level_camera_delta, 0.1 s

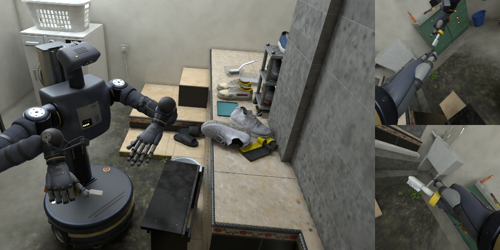R -353 732 653, 7 98 -20, 46 -21 -87, 0, tips 65 96 78, 21 42 88, 5 38 83, -11 38 76, -29 41 67. L -138 706 895, -18 98 -7, 37 14 92, 29, tips 55 -104 74, 27 -143 97, 4 -154 102, -18 -145 98, -40 -123 85. Base. Camera 1564, 3 53 85, 100 -6 0

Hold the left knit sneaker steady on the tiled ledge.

R500500500t499499502i500499494m500500493r500499496l500500498 L500500500500500500501t500500500i500500501m500500500r500500500l500500500 B500500514
